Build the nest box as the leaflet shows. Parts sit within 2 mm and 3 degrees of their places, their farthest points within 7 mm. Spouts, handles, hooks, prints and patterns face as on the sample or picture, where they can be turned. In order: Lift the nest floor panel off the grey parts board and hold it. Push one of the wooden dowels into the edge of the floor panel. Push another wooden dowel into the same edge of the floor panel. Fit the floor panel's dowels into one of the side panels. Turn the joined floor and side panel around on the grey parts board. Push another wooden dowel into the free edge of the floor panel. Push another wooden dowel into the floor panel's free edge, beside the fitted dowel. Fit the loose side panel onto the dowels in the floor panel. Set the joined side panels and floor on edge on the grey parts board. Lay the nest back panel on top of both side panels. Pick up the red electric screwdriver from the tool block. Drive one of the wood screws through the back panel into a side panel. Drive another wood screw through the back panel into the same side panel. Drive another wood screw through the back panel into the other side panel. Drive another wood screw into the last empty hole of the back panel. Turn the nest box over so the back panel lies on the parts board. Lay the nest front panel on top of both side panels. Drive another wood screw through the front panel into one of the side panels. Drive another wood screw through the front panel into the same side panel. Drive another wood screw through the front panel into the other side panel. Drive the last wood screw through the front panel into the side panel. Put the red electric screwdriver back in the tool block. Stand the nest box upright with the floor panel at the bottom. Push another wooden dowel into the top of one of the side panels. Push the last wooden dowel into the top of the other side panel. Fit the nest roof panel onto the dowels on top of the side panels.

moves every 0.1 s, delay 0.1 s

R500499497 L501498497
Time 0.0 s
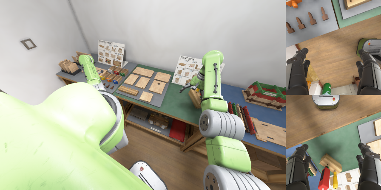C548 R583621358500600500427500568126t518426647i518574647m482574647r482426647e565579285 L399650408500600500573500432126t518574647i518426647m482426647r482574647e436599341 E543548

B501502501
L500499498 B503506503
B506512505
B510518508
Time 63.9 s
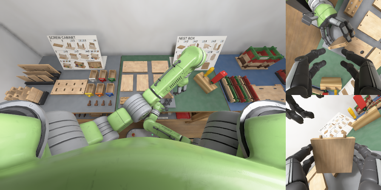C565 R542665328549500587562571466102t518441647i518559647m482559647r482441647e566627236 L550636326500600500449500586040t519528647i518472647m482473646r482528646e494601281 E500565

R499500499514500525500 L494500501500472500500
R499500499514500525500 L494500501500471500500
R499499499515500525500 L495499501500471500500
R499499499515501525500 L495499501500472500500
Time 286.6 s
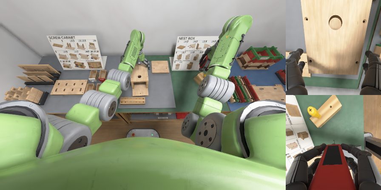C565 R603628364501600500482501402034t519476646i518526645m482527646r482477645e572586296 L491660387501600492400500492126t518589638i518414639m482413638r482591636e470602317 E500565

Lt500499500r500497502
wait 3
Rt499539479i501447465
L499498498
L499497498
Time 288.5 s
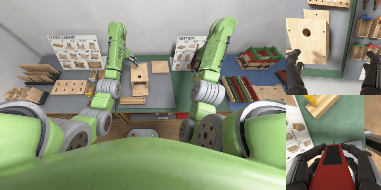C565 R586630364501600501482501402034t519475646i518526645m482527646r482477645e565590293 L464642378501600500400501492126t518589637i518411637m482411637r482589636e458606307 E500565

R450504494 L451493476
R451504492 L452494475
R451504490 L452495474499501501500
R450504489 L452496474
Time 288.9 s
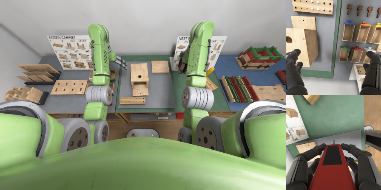C565 R565633361501600501482501402034t519475646i518526645m482527646r482477645e556594288 L444639368501600501400501492126t518589637i518411637m482411637r482589636e449605297 E500565

R451504488 L455496476
R451505487e484511493 L460496479
R451505486499499501500 L469497483
R453504486 L480498488
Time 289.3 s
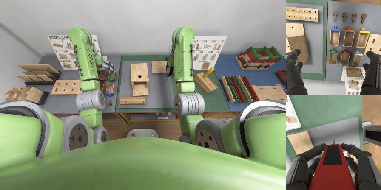C565 R543635357501600501482501402034t519475646i518526645m482527646r482477645e548598284 L426637359501600501400501493126t518589637i518411637m482411637r482589636e442603289 E500565

R455503484 L490498493
R456504482
R457504480
R457504477
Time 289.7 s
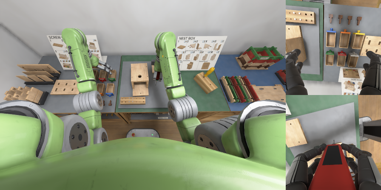C565 R523637349501600500483500401034t519475646i518526645m482527646r482477645e542601280 L421637356501600500400501493126t518589637i518411637m482411637r482589636e440602287 E500565

R457504475
R457504473
R458504472
R459503472
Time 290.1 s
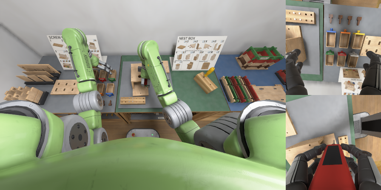C565 R504640339501600500483500401034t519475646i518526645m482527646r482477645e537604275 L422637357501600500400501493126t518589637i518411637m482411637r482589636e440602287 E500565

R460504472500499500500
R461505472
R465506475500500501500
R472508479e492505495
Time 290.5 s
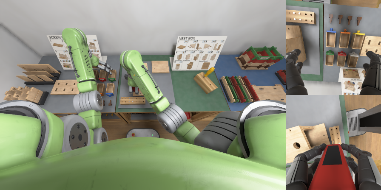C565 R486642327502600501484501401034t519475646i518526645m482527646r482477645e532607271 L422637357501600500400501493126t518589637i518411637m482411637r482589636e440602287 E500565

R481510485e495503496
R489511491e498503497
R495509496e499504499
R499505498e500503500
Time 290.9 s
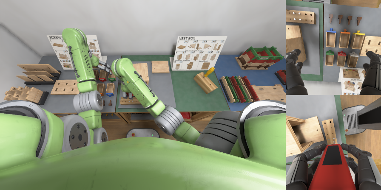C565 R478647322501600500484501401034t519475646i518526645m482527646r482477645e529609269 L422637357501600500400501493126t518589637i518411637m482411637r482589636e441602287 E500565

R501502499e500502500 L501499499
Re500501500
hold
hold
hold
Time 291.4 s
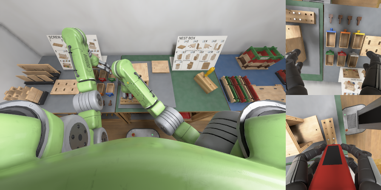C565 R478648322501600500484501401034t519475646i518526645m482527646r482477645e529609269 L422637357501600500400501493126t518589637i518411637m482411637r482589636e440602287 E500565

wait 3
R503499499 L503499499
hold
hold
R502498499
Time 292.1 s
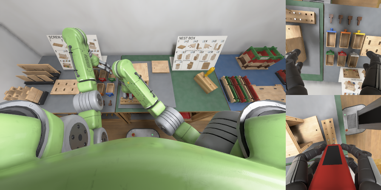C565 R479648322501600500484500401034t519475646i518526645m482527646r482477645e529610269 L422637357501600500400501493126t518589637i518411637m482411637r482589636e441602287 E500565

hold
hold
R501500499
R501502499
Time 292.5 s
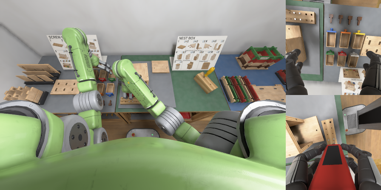C565 R479648322501600500484500401034t519475646i518526645m482527646r482477645e530610269 L422637357501600500400501493126t518589637i518411637m482411637r482589636e441602287 E500565

R502504499501500500500
R502506499
R502507499
R501505499e502501499
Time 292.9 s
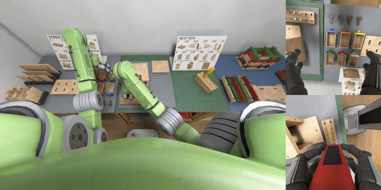C565 R479651322501600501484501401034t519475646i518526645m482527646r482477645e530611268 L422637357501600500400501493126t518589637i518411637m482411637r482589636e441602287 E500565

R501505498e502500498
R501505498e501502499
R501504499e501503500
R502503499e501502500
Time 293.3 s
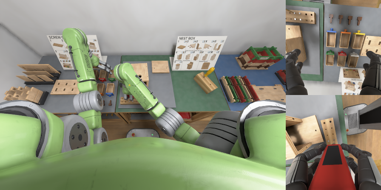C565 R479654322501600501484501401034t519475646i518526645m482527646r482477645e530612268 L422637357501600500400501493126t518589637i518411637m482411637r482589636e440602287 E500565

R502502499e501501500
Re501501500
hold
hold
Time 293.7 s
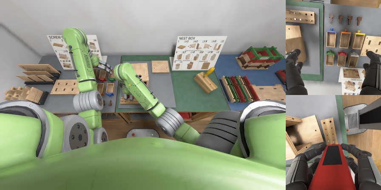C565 R479654322501600501484501401034t519476646i518526645m482527646r482477645e530612268 L422637357501600500400501493126t518589637i518411637m482411637r482589636e440602288 E500565

hold
hold
hold
R501501499
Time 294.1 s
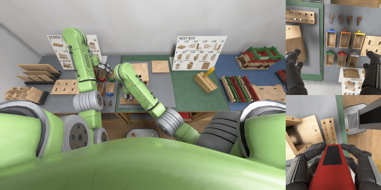C565 R479654322500600501484501401034t519476646i518526645m482527646r482477645e530612268 L422637357501600500400501493126t518589637i518411637m482411637r482589636e440602288 E500565

R501499499
R501494499
R501488499
R501481500
